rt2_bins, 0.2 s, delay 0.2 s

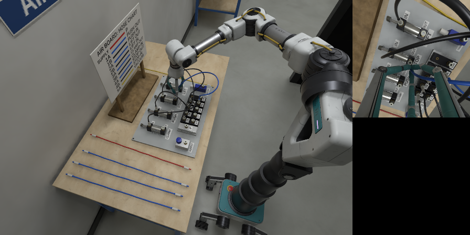R 572 -315 960, 0 0 -100, -99 11 0, 2, tips 0 -7 200, 4 2 199, -8 6 200. Base. Camera 330 417 1841, 18 -53 -83, -95 -31 -1

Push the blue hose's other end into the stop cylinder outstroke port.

0 130 127 127 128 128 128 255 128 128 128 128 128 128 128 128 128 128 128 128
